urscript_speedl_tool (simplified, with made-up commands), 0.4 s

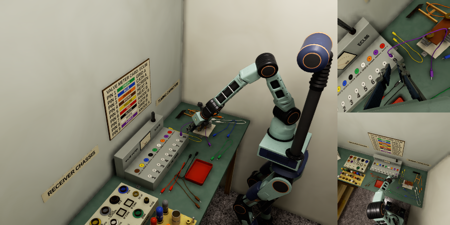R 128 1073 1383, -40 85 34, 81 16 56, 23. Base. Camera 1226, 0 56 83, 100 0 0

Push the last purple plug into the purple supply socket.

speedl(in_tool([0.000, 0.051, -0.052, 0.15, -0.41, 0.22]), a=5)
rq_move(213)
set_base([0.000, 0.000, 0.000])
